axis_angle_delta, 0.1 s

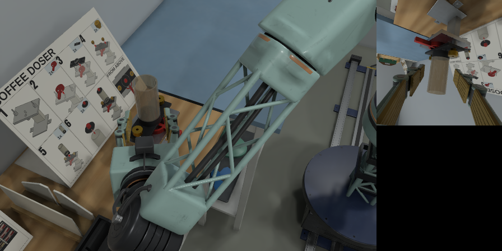R 671 576 1016, 47 -81 -34, 87 50 0, 76. Camera 368 1021 1629, 27 -58 -77, -91 -41 0

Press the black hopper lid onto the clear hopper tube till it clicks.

position: -1.1 1.9 -0.8; rotation: 0.86 0.50 0.00 14.6; gripper: 4.0
